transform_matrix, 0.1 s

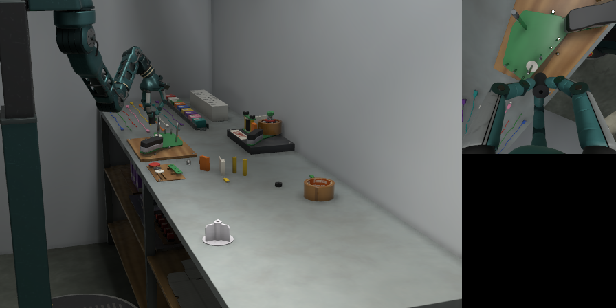R 399 392 934, 0 0 -100, -100 0 0, 21, tips 0 -16 152, 18 10 152, -17 10 152. Base. Camera -117 -2298 1526, 29 92 -27, 95 -30 0
matrix: 0.005 -1.000 -0.002 0.399 -1.000 -0.005 -0.001 0.392 0.001 0.002 -1.000 0.934; gripper: 0.021; thumb: 0.000 -0.016 0.152; index: 0.018 0.010 0.152; middle: -0.017 0.010 0.152
base: 0.000 0.000 0.000

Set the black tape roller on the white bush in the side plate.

matrix: 0.005 -1.000 0.000 0.399 -1.000 -0.005 -0.006 0.391 0.006 0.000 -1.000 0.931; gripper: 0.006; thumb: 0.000 -0.007 0.148; index: 0.004 0.003 0.145; middle: -0.003 0.004 0.146
